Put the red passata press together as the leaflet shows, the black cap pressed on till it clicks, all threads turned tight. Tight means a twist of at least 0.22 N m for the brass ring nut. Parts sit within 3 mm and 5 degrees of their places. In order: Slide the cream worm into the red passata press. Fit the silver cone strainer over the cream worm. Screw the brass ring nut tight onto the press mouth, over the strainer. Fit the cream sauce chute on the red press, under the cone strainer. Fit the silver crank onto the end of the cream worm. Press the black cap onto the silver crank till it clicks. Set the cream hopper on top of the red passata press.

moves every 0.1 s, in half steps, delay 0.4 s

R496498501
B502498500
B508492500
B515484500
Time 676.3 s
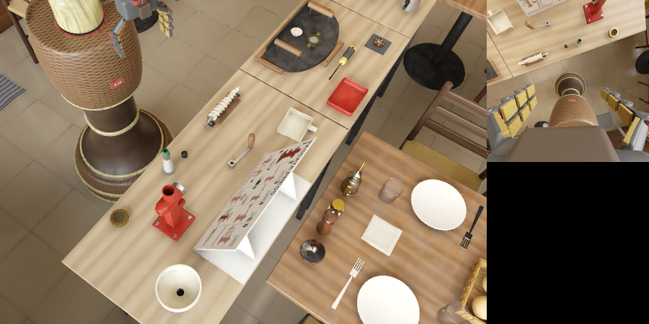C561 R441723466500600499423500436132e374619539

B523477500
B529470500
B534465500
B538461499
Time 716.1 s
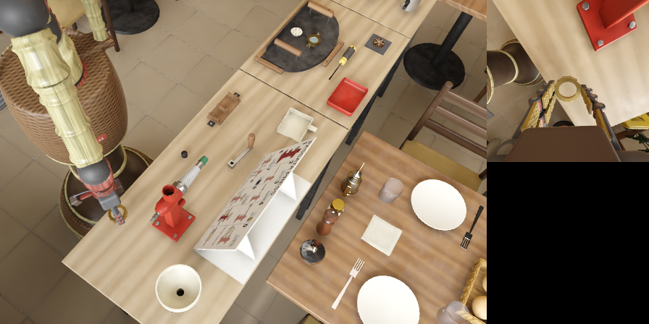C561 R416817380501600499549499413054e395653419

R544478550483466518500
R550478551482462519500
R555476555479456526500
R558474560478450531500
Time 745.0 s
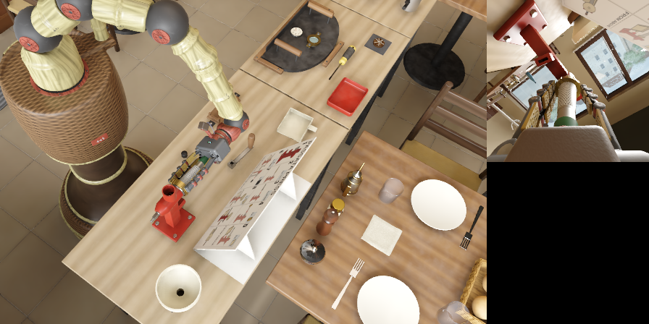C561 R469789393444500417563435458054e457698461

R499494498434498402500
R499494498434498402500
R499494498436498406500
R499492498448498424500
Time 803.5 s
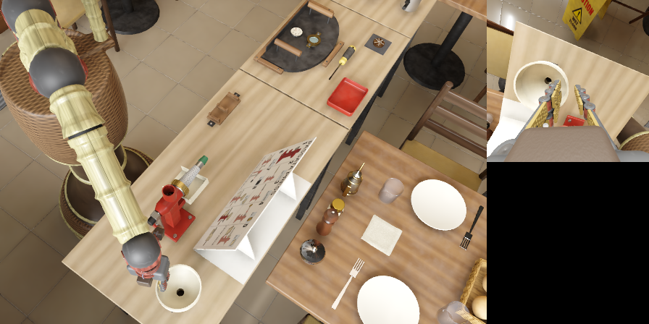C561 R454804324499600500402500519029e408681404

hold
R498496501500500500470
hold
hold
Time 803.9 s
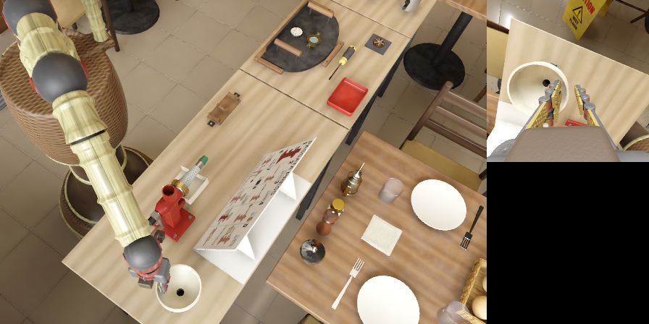C561 R454808324500600499402500519029e408684403

hold
hold
hold
hold
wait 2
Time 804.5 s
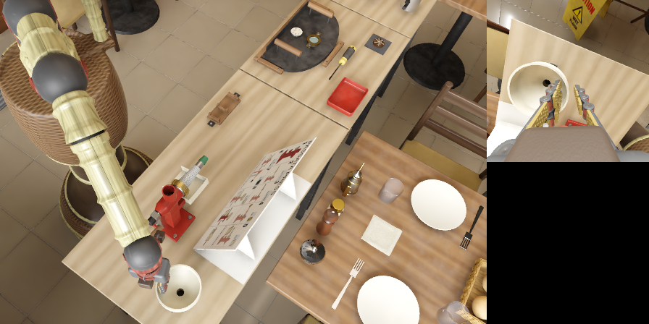C561 R454808324500600499402500519024e408684403

hold
hold
R499488503
R499476503
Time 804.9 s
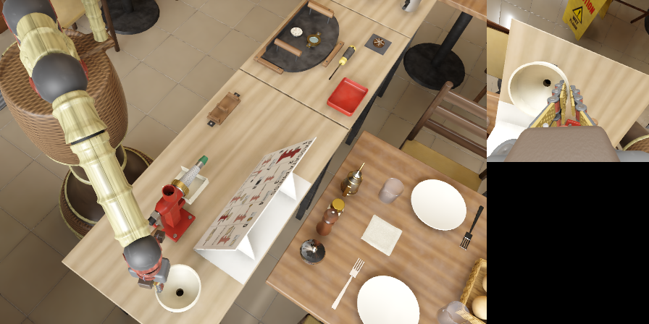C561 R454808324500600499402500519007e408684403

R498456501
R498446501
R498452501
R499466503
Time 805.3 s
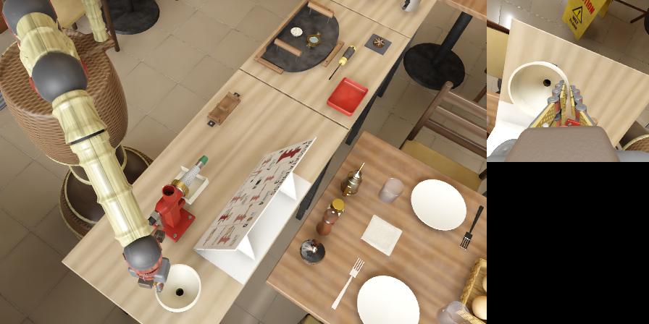C561 R454807324499600499402500519006e408683403

R499482503
hold
hold
R498496501
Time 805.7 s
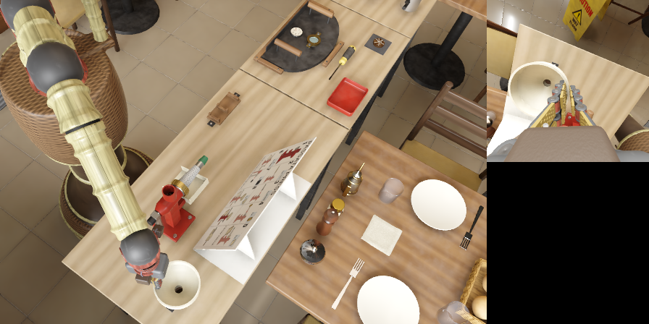C561 R454798324500600499402500519006e407678405

R498494501499498498500
R499484506499496498500
R499468513499490498500
R501444531500472500500
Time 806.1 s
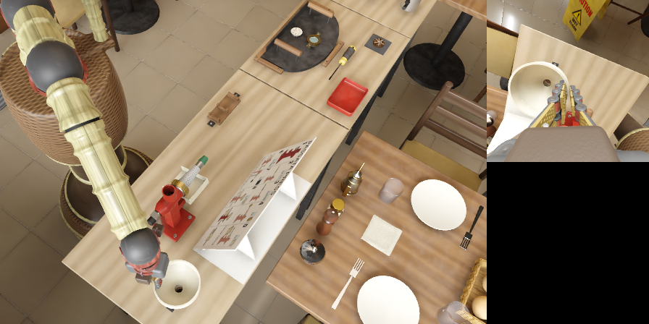C561 R454797324499600500402499519006e407677405

R501424549500454500500
R502408565500436500500
R502400573503422501500
R503398574503416501500
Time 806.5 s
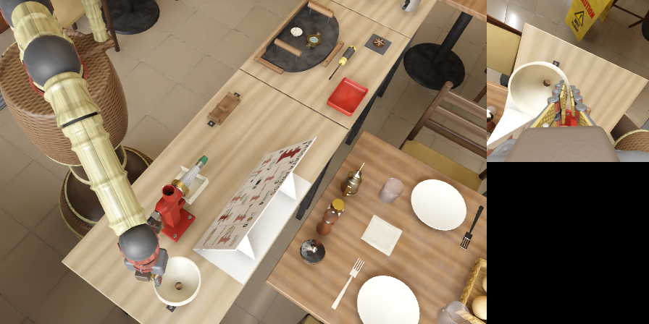C561 R454793326500600499401500512006e406675407

R504402572501414502500
R503402574501414502500
R504402576503418501500
R503410574502426499500
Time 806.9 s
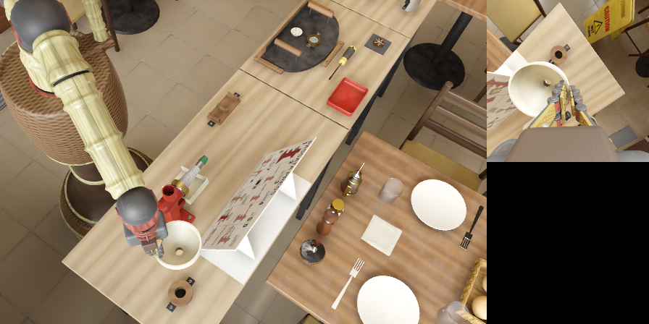C561 R455773340501600499408500462006e403660419

R502426568502438499500
R500460550503456501500
R499492532503474501500
R499514513503486501500
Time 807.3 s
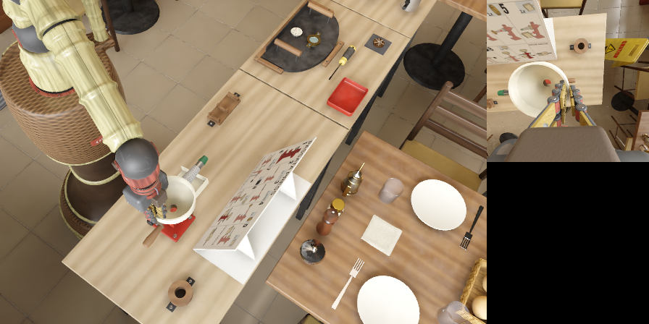C561 R456753356501600498447499415006e398646434

R498518504
R497514502
R497506502
R497500502
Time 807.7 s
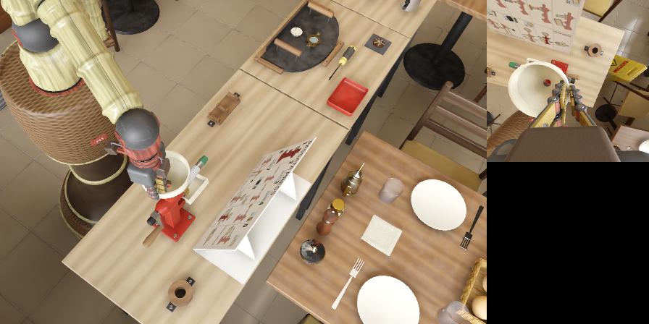C561 R456747365501600499474499404006e394640442

hold
R496498501
hold
hold
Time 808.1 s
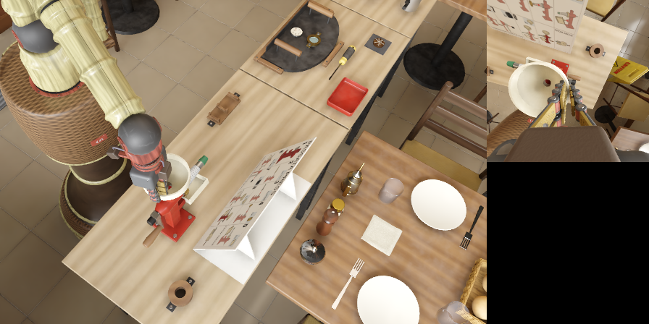C561 R457750365501600499475500403006e395641442

hold
hold
hold
hold
R496498501
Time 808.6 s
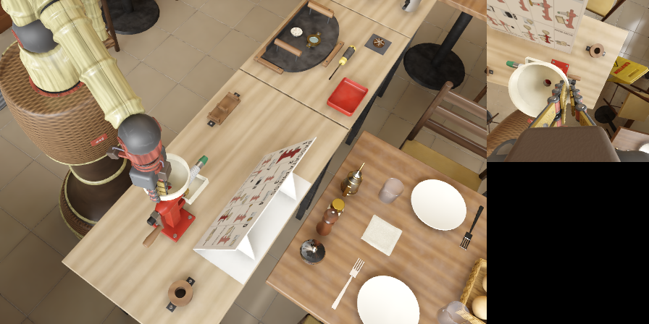C561 R456750366501600499475499403006e395641442

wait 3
R497498499
R497502499
R496506501
R496506501
R497506502
R497506502
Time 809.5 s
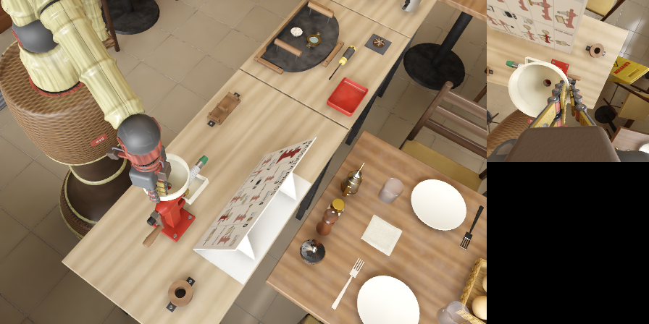C561 R456751365501600499475499403006e395641442

R498508501
R497508499
R497508499
R496506501
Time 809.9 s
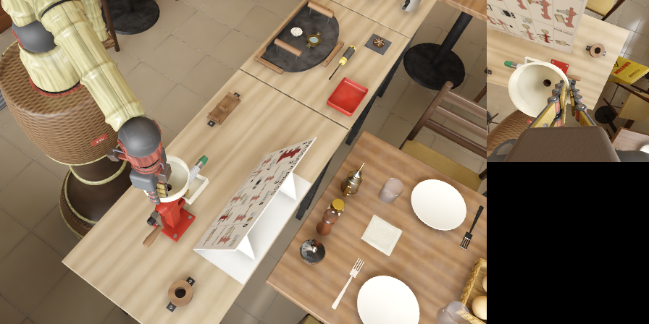C561 R456753365501600499475500403006e395642441

R496506501
R496506501
R497506499
R497506499
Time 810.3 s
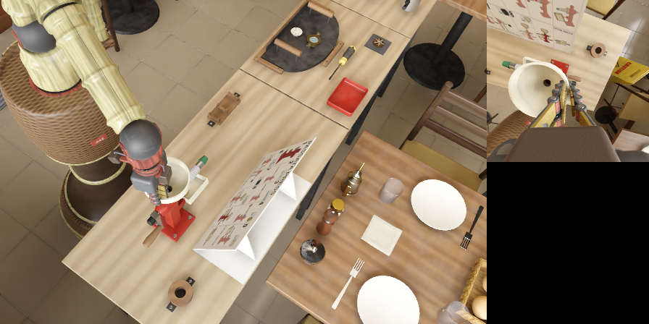C561 R456755365501600500475500403006e396643440

R498504501
hold
hold
R497496499
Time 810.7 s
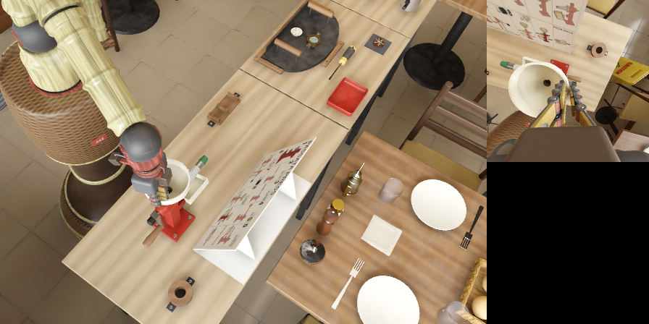C561 R456758365501600500475500403006e396643440

hold
hold
hold
R497498502500500500521
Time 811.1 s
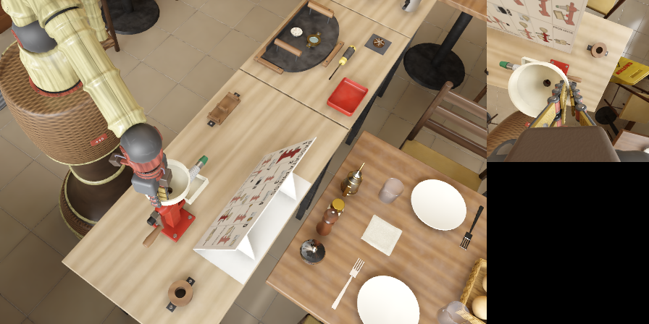C561 R456758365501600500475500403006e396643440

hold
hold
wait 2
R497496499
hold
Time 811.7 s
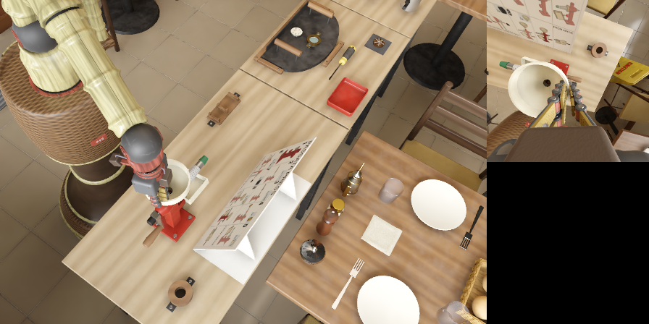C561 R456758365500600500475500403006e396643439

hold
hold
hold
R497482502499500498540
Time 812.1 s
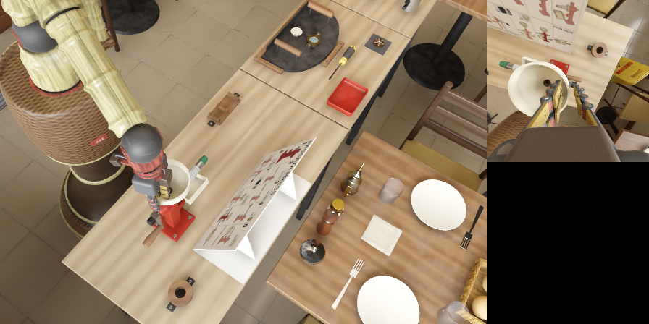C561 R456758365500600500475500403027e396643439

R497462502499500498540
R496430501500500500540
R494406502500500500540
R496394501500500500540
R497398502501500502540
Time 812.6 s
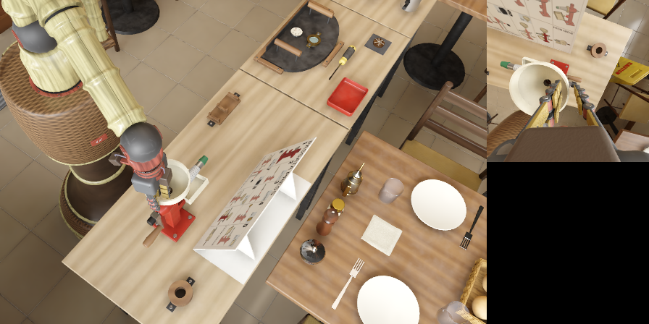C561 R456756365501600499475500403027e396643440

R497422499501500502540
R497450499500500500534
R497476499
hold
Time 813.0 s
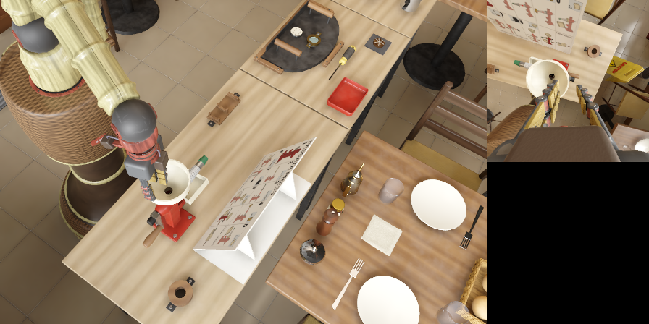C561 R456736366501600499475499403042e392638444

hold
hold
hold
hold
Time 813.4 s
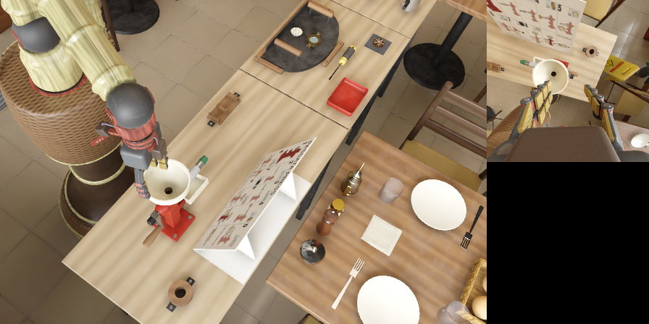C561 R456727365501600499475499403077e391635446

hold
hold
hold
hold
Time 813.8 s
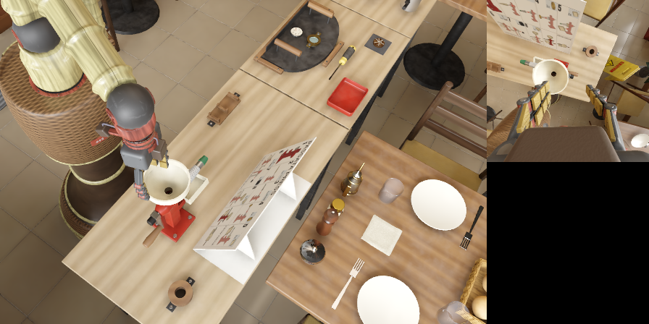C561 R456727365501600499475499403080e391635446

hold
hold
hold
hold
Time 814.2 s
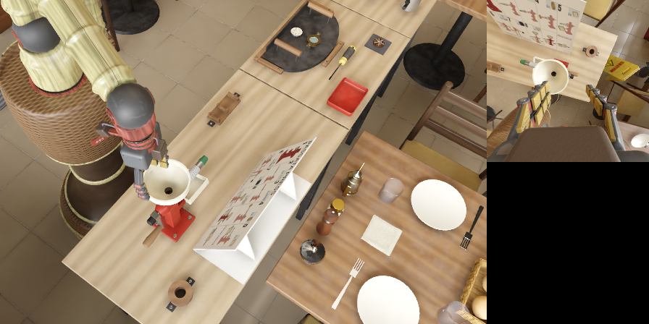C561 R456727365501600499475499403080e391635446

done
